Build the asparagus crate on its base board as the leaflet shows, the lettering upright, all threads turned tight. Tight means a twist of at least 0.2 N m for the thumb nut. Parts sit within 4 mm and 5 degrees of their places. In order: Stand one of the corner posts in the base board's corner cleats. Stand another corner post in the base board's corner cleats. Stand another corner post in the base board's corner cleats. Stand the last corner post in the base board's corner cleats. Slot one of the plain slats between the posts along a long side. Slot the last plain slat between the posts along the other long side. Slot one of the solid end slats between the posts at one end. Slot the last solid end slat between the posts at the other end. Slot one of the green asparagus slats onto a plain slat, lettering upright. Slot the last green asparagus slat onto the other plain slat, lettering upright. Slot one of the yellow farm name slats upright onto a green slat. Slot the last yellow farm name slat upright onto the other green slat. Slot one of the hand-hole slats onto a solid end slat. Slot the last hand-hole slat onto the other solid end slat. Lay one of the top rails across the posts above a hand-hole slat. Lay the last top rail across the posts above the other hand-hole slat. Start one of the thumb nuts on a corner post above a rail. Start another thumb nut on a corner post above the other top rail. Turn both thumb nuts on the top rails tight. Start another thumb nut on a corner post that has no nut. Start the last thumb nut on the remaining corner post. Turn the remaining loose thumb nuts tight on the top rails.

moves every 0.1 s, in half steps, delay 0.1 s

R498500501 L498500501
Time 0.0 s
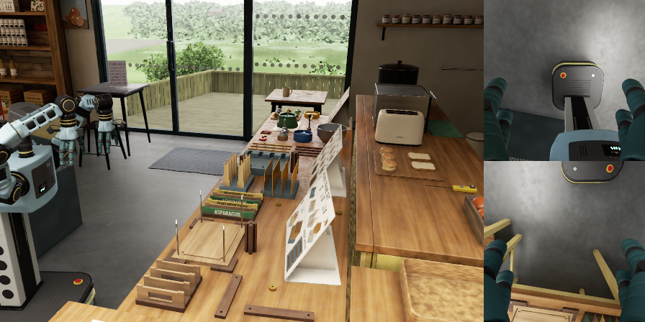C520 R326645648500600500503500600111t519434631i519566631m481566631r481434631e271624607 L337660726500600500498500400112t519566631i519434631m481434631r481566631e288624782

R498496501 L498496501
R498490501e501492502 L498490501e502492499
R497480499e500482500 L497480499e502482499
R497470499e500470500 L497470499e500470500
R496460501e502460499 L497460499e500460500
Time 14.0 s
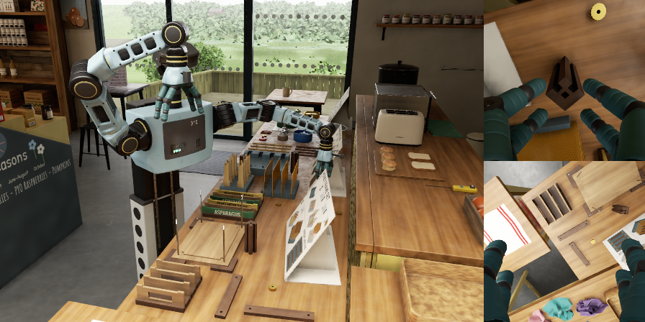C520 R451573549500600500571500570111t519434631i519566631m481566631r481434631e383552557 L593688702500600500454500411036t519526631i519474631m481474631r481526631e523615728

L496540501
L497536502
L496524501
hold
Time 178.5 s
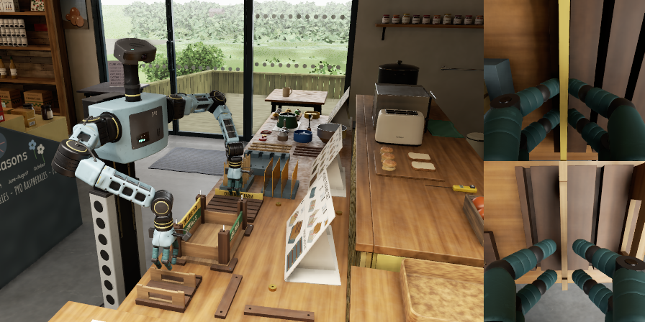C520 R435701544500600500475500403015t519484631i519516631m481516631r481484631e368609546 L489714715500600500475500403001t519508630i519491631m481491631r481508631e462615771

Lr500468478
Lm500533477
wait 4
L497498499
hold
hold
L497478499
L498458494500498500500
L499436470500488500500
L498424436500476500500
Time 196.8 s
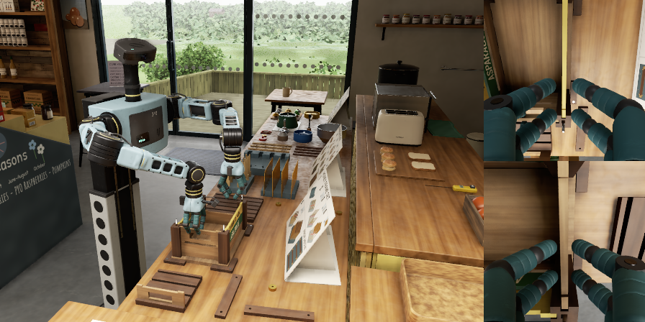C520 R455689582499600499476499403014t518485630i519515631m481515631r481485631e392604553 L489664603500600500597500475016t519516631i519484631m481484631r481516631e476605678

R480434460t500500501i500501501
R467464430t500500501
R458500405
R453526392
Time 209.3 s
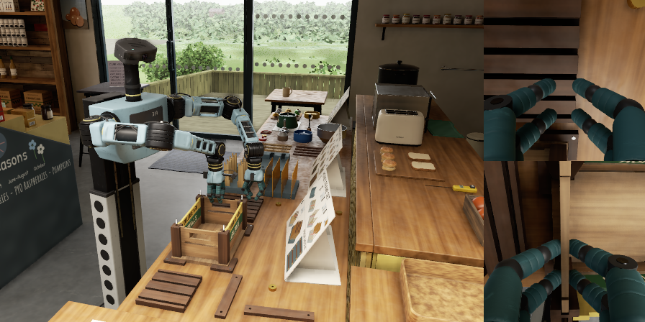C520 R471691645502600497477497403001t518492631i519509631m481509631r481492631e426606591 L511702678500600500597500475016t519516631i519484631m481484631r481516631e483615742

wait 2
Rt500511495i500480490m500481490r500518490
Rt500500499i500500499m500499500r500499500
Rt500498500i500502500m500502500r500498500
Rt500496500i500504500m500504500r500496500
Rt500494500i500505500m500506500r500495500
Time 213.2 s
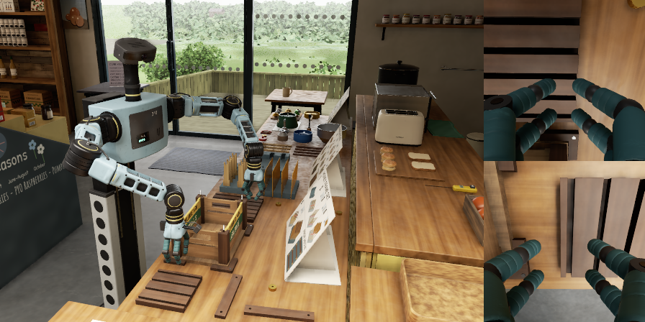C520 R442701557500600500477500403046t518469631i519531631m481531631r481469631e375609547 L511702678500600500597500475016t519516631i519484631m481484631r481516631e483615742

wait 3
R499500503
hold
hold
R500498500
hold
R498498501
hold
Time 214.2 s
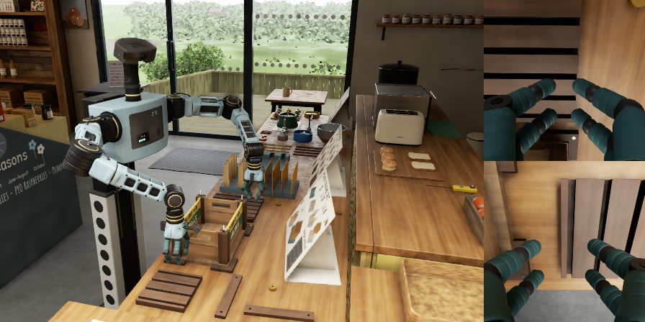C520 R442702557500600500477500403046t518469631i519531631m481531631r481469631e376609547 L511702678500600500597500475016t519516631i519484631m481484631r481516631e483615742

B502499501
B508498505
B518495511
B527493516
B536491521
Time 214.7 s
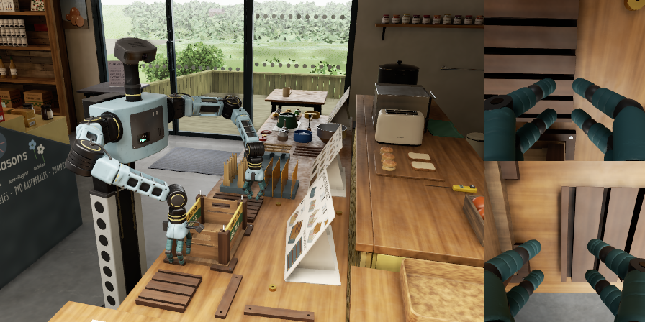C520 R446701556501600499478500402046t518469631i519531631m481531631r481469631e381609545 L513701678500600500597500477016t519516631i519484631m481484631r481516631e485615741

B543489525
B548488528
B551487531
B553487532
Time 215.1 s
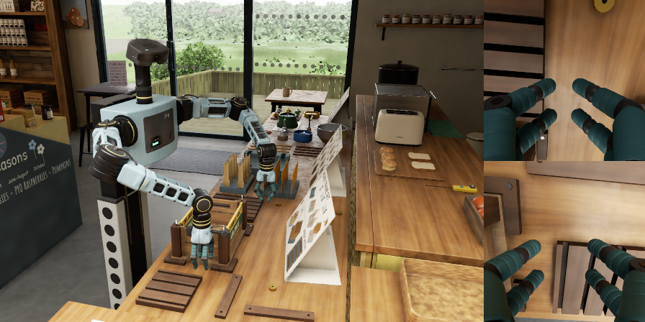C520 R468702549500600500485500401046t518469631i519531631m481531631r481469631e403609533 L526702675500600500599500484016t519516631i519484631m481484631r481516631e493615737

B553487532
B552488531
B548488529
B543489525
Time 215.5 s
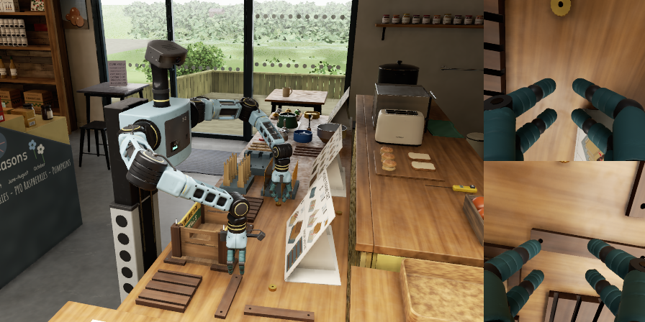C520 R497702542500600500495500400046t518469631i519531631m481531631r481469631e434609521 L543702674500600500600500493016t519516631i519484631m481484631r481516631e504615732

B536491521
B529493517
B520495512
B510497506
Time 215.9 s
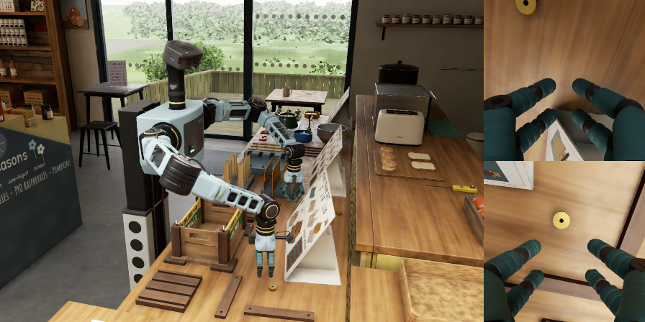C520 R518702540500600500501500400046t518469631i519531631m481531631r481469631e456609514 L555702673500600500600500500016t519516631i519484631m481484631r481516631e512615730

hold
hold
hold
hold
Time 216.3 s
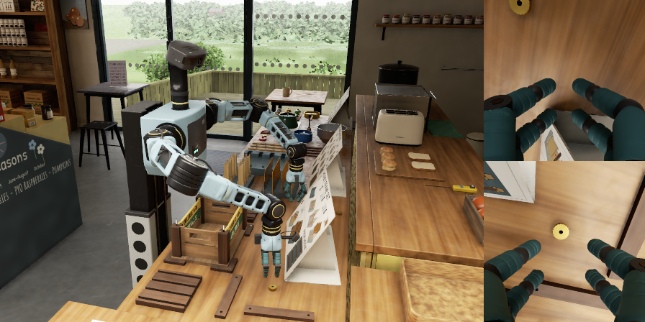C520 R521701539501600500502500400046t518469631i519531631m481531631r481469631e459609513 L556702674500600500600500501016t519516631i519484631m481484631r481516631e513615729

hold
hold
hold
hold
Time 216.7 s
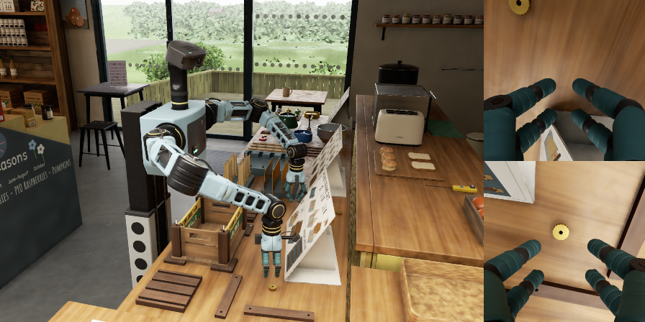C520 R521702539500600500502500400046t518469631i519531631m481531631r481469631e459609513 L557702674499600500600501501016t519516631i519484631m481484631r481516631e513615729

R499504488500502500500
R504512473500504500500
R509522448500510500500
R511530427500514500500
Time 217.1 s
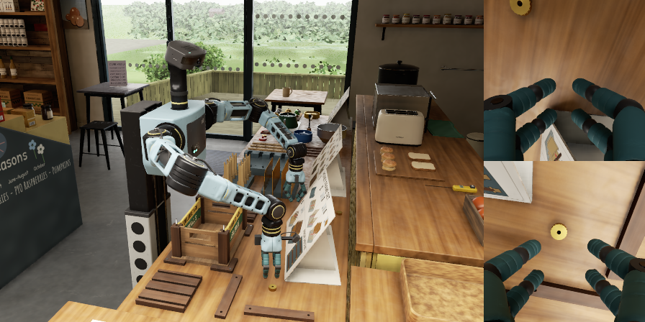C520 R521702538500600500502500400046t518469631i519531631m481531631r481469631e459609513 L556702674500600500600500501016t519516631i519484631m481484631r481516631e513615729

R513536409500516500500
R515540401500516500500
R515540401499516498500
R515538408499516498500
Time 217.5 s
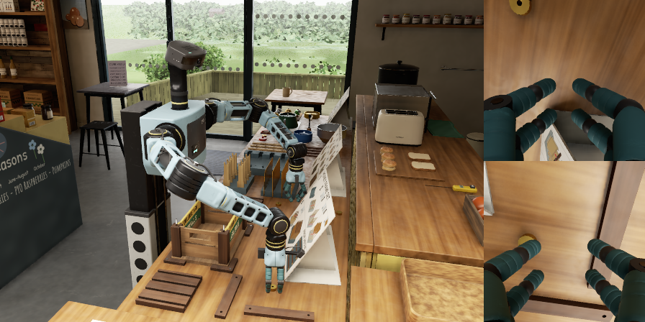C520 R523708525500600501493501400046t518469631i519531631m481531631r481469631e459613513 L556702674500600500600500501016t519516631i519484631m481484631r481516631e513615729

R511530427499514498500
R507522447
R503512469499506498500
hold
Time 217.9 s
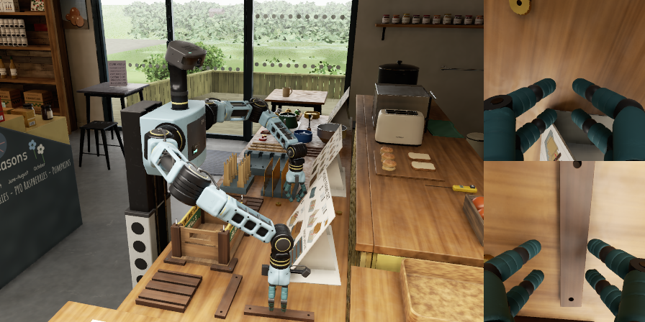C520 R526714512500600501485501401046t518469631i519531631m481531631r481469631e461617514 L556702674500600500600500501016t519516631i519484631m481484631r481516631e513615729

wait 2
R498498501
hold
R498504501
R498518501
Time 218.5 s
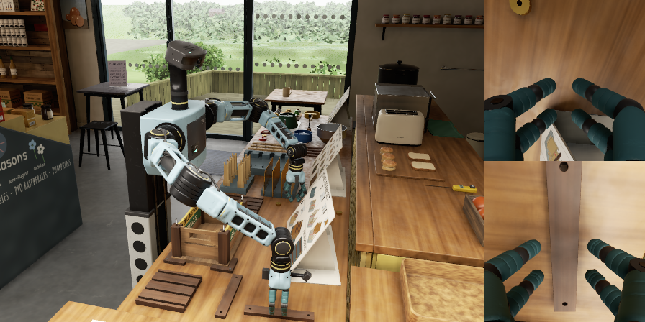C520 R526714510500600500484500401046t518469631i519531631m481531631r481469631e461618514 L556702674500600500600500501016t519516631i519484631m481484631r481516631e513615729

R498528501
R498534501
R498528501
R498518501
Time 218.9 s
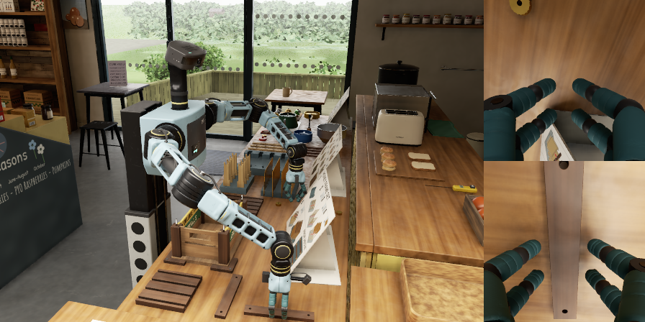C520 R526718510500600500484501401046t518469631i519531631m481531631r481469631e463620516 L556702674500600500600500501016t519516631i519484631m481484631r481516631e513615729

hold
hold
Rt500512500i500488500m500488500r500512500
R497500502498500501500t500506499i500490498m500490498r500509498
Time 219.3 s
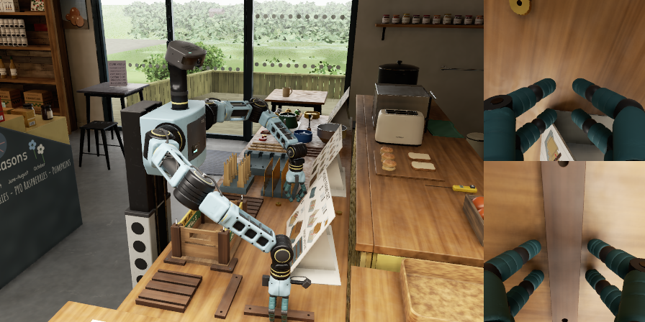C520 R526720510500600500484500401046t518469631i519531631m481531631r481469631e463621516 L556702674500600500600500501016t519516631i519484631m481484631r481516631e513615729

Rt500515496i500477493m500477493r500523493
Rt500522491i500466484m500466484r500534484
R498498501t500524490i500465483m500465483r500535483
Rt500523491
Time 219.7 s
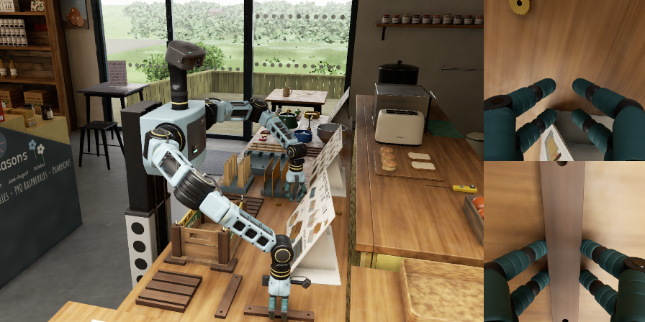C520 R526721510500600500484500401028t518477630i519522630m481522630r481478630e464621516 L556702674500600500600500501016t519516631i519484631m481484631r481516631e513615729

hold
hold
R497482502 L492488513t500508500i500493500m500492500r500508500
R497466509 L486476526
R491448533 L475458548
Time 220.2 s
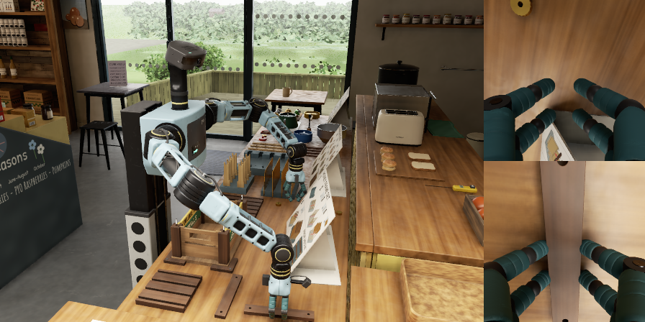C520 R526720510500600500484500401027t518478630i519522630m481522630r481478630e463621516 L556701674500600500600500501022t519519631i519481631m481481631r481519631e513615729

R487440562e485454486 L466442567
R481438590e487452487 L457428582
R480440606e489460491 L452420590
R479444611e494468494 L450416594
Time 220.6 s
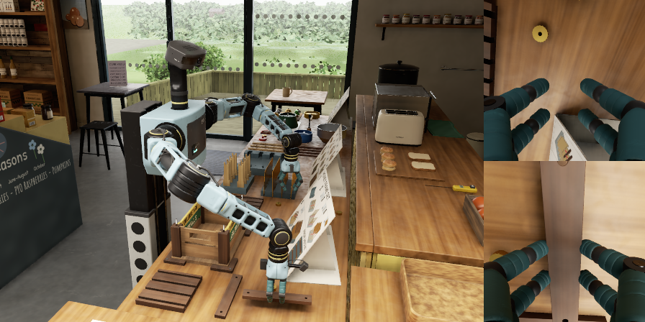C520 R524710520500600499484499401027t518478630i519522630m481522630r481478630e460614514 L551692685500600500600500501030t519523631i519477631m481476631r481523631e505611739

R480452606 L451416596
R483462586 L451416596
R486472565 L451416596
R491482537 L452418590
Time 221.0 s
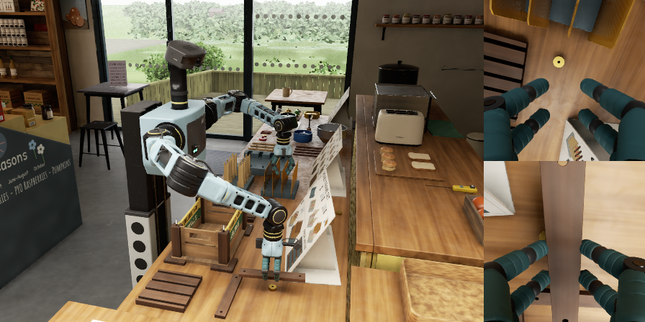C520 R522703536500600499484499401027t518478630i519522630m481522630r481478630e459610513 L543678701501600499600499501031t519523631i519477631m481476631r481524631e489609750

L455424584
L463440566
L473456550501500502500
L484474530
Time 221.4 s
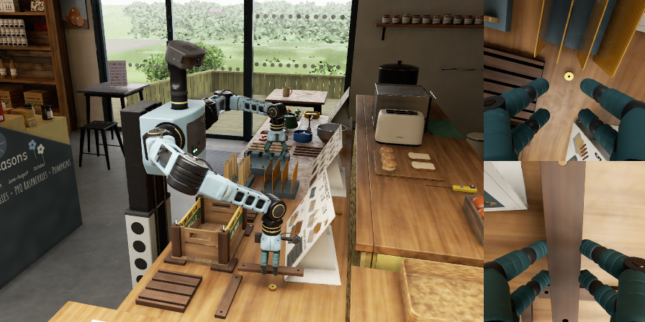C520 R521701539500600500484500401027t518478630i519522630m481522630r481478630e460609513 L537666713500600499600500501031t519523631i519477631m481476631r481524631e473610756

hold
hold
hold
L497498499
hold
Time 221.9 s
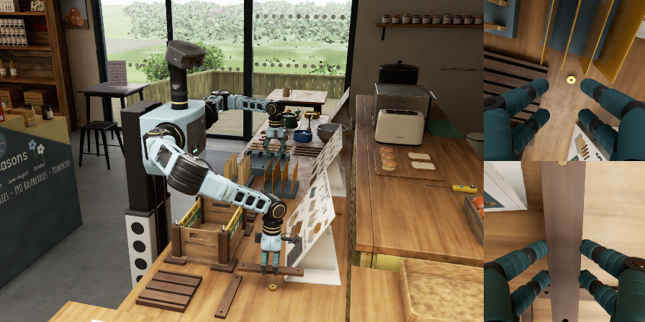C520 R521702539500600500484500401027t518478630i519522630m481522630r481478630e460609513 L536664716500600500600500501031t519523631i519477631m481476631r481524631e470610756

B500501497
B498502489
B496504478
B494506466
B492508455
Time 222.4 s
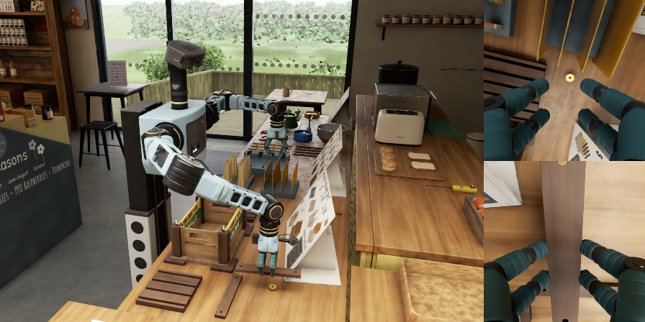C520 R518702537500600500481500402027t518478630i519522630m481522630r481478630e455609513 L538664714500600500600500498031t519523631i519477631m481476631r481524631e473610756

B491510446
B490512438
R498500501 B489514431
B488515425
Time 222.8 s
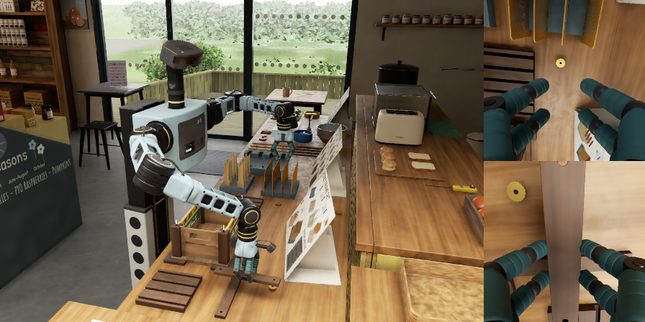C520 R498701529500600500466500406027t518478630i519522630m481522630r481478630e433609515 L546664700500600500598500482031t519523631i519477631m481476631r481524631e489610752

B487515422
B487515421
B487515422
B488515424
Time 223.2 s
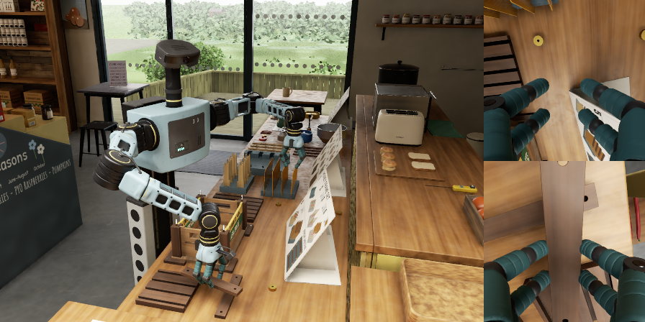C520 R469702523500600500445500416027t518478630i519522630m481522630r481478630e402609524 L554664679500600500592500460031t519523631i519477631m481476631r481524631e511610742

B489514428
B489513434
B490511442
B492509451
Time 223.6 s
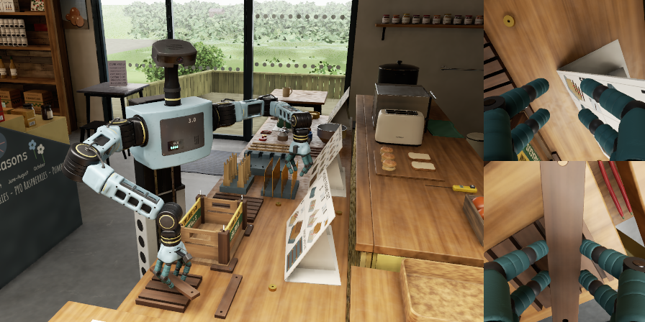C520 R441702524500600500429500430027t518478630i519522630m481522630r481478630e376609539 L558664658500600500581500441031t519523631i519477631m481476631r481524631e529610729

B494507461
B495505472
B497503483
hold
